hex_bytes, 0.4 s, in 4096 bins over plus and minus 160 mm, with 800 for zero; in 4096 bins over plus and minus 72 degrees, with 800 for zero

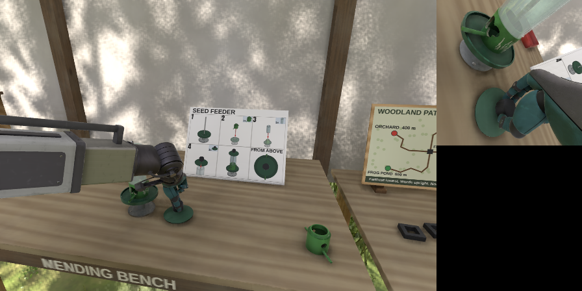R -136 464 674, 23 97 2, -32 5 95, 26, tips 14 26 122, 24 67 123, 6 67 123, -8 28 64, -17 31 56. Base. Camera 507, 0 36 93, 100 1 0

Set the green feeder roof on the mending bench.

80280780D800800800B227D56AE87581A8BF82A8068B8840800800800800800800800800800
